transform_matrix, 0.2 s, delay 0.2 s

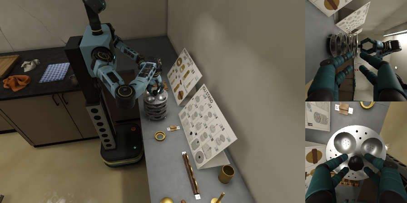R 361 -228 212, 0 0 -100, -98 -21 0, 36, tips 18 -26 131, 19 26 131, -19 27 131, -19 -26 131. L 342 25 182, 18 -98 -5, -1 -5 100, 15, tips 19 15 131, 19 -16 131, -19 -16 131, -19 15 131. Base. Camera 256 -1080 945, 7 72 -69, 99 -14 -5
right matrix: 0.210 -0.978 0.000 0.361 -0.978 -0.210 0.002 -0.228 -0.002 0.000 -1.000 0.212; gripper: 0.036; thumb: 0.018 -0.026 0.131; index: 0.019 0.026 0.131; middle: -0.019 0.027 0.131; ring: -0.019 -0.026 0.131
left matrix: 0.983 -0.006 0.184 0.342 0.184 -0.054 -0.982 0.025 0.016 0.999 -0.052 0.182; gripper: 0.015; thumb: 0.019 0.015 0.131; index: 0.019 -0.016 0.131; middle: -0.019 -0.016 0.131; ring: -0.019 0.015 0.131
base: 0.000 0.000 0.000

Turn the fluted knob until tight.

right matrix: 0.706 -0.708 -0.003 0.361 -0.708 -0.706 0.001 -0.228 -0.003 0.002 -1.000 0.211; ring: -0.019 -0.027 0.131
left matrix: 0.983 -0.006 0.184 0.342 0.184 -0.054 -0.982 0.024 0.016 0.999 -0.052 0.182; thumb: 0.019 0.016 0.131; index: 0.019 -0.015 0.131; ring: -0.019 0.015 0.132
